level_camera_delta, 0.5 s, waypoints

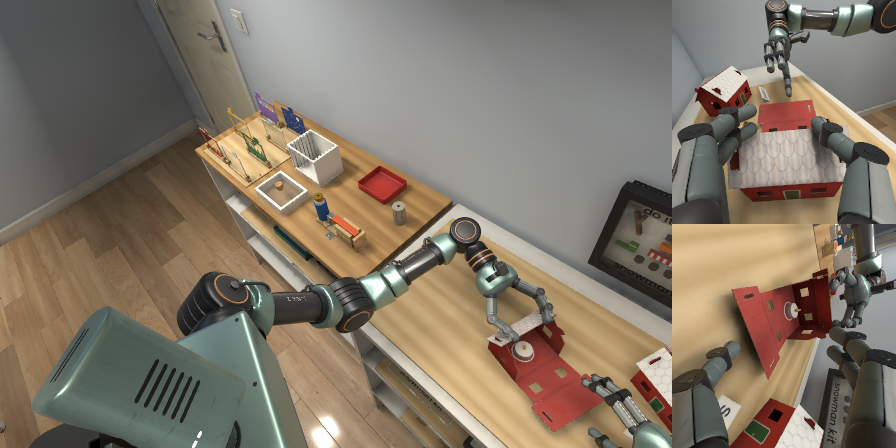R 328 885 254, -37 51 77, -4 -84 54, 99, tips 0 -59 146, 12 57 147, -12 57 147. L 253 854 417, 41 27 -87, -91 15 -38, 60, tips 0 39 145, 12 -38 146, -12 -38 147. Base. Camera 982, -14 74 66, 98 18 0

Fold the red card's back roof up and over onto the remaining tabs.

R497523508506490481491t500505500i500495500m500495500 L500503501500500500501t500500500i500500500m500501499 B500500500
